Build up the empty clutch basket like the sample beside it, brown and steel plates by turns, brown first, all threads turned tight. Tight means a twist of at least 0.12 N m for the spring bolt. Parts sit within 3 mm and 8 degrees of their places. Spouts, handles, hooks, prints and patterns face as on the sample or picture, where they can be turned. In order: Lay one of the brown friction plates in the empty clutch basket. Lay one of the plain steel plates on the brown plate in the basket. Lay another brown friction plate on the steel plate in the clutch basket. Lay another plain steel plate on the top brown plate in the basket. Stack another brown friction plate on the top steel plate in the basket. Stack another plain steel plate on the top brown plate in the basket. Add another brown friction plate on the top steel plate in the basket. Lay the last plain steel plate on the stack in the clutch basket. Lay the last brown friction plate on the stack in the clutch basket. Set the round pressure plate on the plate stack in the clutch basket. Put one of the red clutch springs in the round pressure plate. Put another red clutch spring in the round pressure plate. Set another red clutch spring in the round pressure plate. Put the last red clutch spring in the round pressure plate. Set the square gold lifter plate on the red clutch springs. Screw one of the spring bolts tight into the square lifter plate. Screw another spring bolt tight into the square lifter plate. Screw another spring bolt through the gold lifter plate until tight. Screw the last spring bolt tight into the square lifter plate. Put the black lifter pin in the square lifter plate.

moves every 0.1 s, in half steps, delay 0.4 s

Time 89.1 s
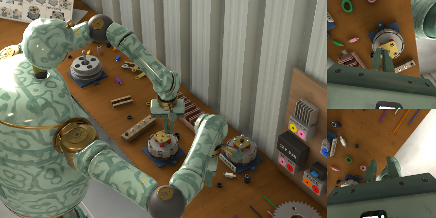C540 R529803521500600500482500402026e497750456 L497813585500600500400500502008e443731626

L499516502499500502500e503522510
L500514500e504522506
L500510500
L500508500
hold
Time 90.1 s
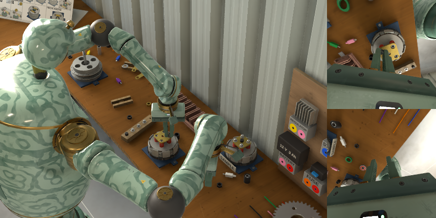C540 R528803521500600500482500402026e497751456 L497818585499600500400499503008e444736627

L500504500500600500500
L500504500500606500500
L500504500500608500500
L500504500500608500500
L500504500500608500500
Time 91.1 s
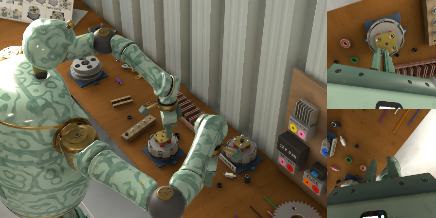C540 R529803521500600500482500402026e497751456 L497818585500600499517501599008e444750634

L500504500500608500500
L500504500500608500500
L500504500500608500500
L500504500500608500500
L500502500501608498500
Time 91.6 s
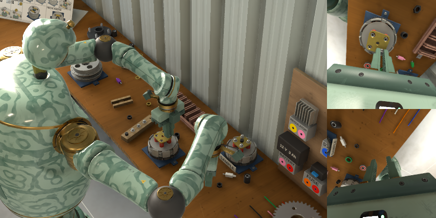C540 R529803521500600500482500402026e497751456 L497818585499600499588501548008e444758635

L498502499501610498500
L498502499500610500500
L498502499500608500500
L498502499500608500500
L497502501500608500500
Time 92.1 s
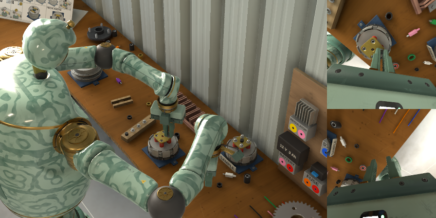C540 R529803521500600500482500402026e497751456 L497818585499600499582500443008e443765634

L497502501500608500500
L497502501500610500500
L497502501500608500500
L497502501500596500500
L497502501500582500500
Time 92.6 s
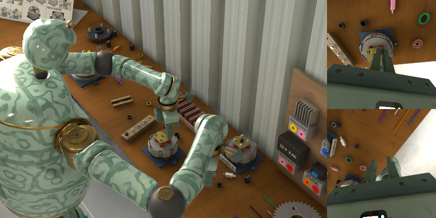C540 R529803521500600500482500402026e497751455 L497818585499600499506499400008e442772632

L497502501500556500500
L497502501500532500512
L499502502500514500500
L499500502
hold
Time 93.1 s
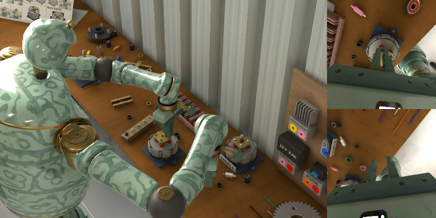C540 R529803521500600500482500402026e497751456 L497818585499600499431499428009e442776630

L498498499500494500500
L498498499500460500500
L500498500500422500500
L500500500500400500500
L498500499500392500500
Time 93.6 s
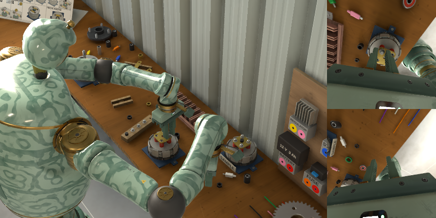C540 R529803521500600500482500402026e497751456 L497818585499600499432499426020e441777630

L498498499500390500500
L500498500500390500500
L500498500500390500500
L498498499500390500500
L498498499500388500500e503480503
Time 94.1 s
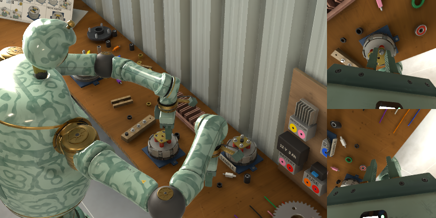C540 R529803521500600500482500402026e497751456 L497818585499600499511499401020e442771632

L500500500500388500500
L500500500500390500500
L497498501500390500500
L498498499500390500500
L500498500500390500500
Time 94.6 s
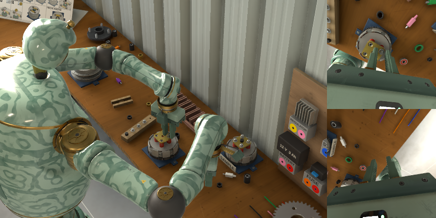C540 R529803521500600500482500402026e497751456 L497818585499600500592500460020e443764634

L498498499498390499500
L498498499498390499500
L498498499500390500500
L500500500500390500500
L500500500500388500500
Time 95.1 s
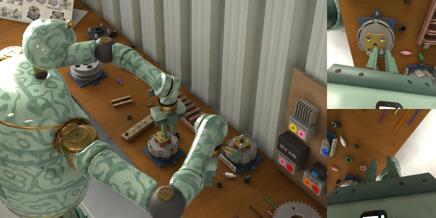C540 R529803521500600500482500402026e497751456 L497818585500600500575500567020e444756635

L500498500500388500500
L498498499498390499500
L498498499498390499500
L498498499500390500500
L498498499500392500500
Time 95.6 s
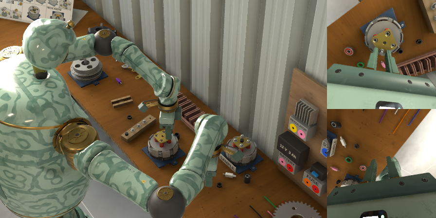C540 R529803521500600500482500402026e497751456 L497818585500600500490500599020e444748633

L500498500500404500500
L500500500498424499500
L499500502498456499500
L497498501
hold
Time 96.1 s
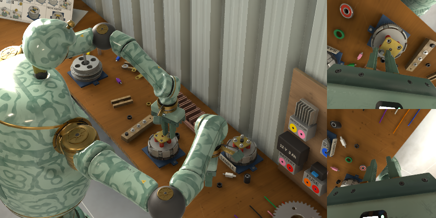C540 R529803521500600500482500402026e497751456 L497818585499600500408499539020e445740630

L498498499500502500481
hold
L500500500
hold
hold
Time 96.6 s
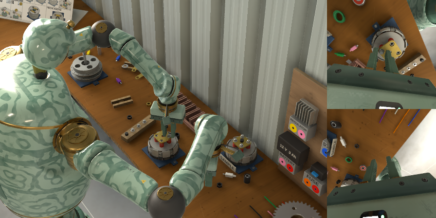C540 R529803521500600500482500402026e497751456 L497818585500600499404500528008e444738630

hold
L500500500500532500500
L500500500500566500500
L500500500500590500500
L500500500500604500500e501526509
L500500500500610500500
L500500500500610500500
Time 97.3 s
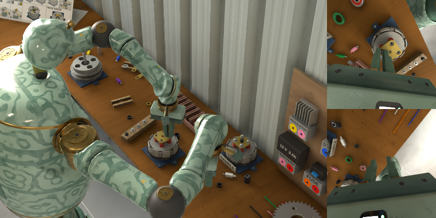C540 R529803521500600500482500402026e497751456 L497818585499600499410500543008e444741631

L500500500501610498500
L500500500501610498500
L500500500500610500500
L500500500500610500500
L499500502500610500500
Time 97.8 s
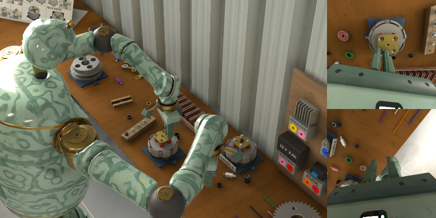C540 R529803521500600500482500402026e497750456 L497818585499600499486501599008e444749633

L499500502500610500500
L499500502501608498500
L499500502501608498500
L499500502500610500500
L499500502500610500500
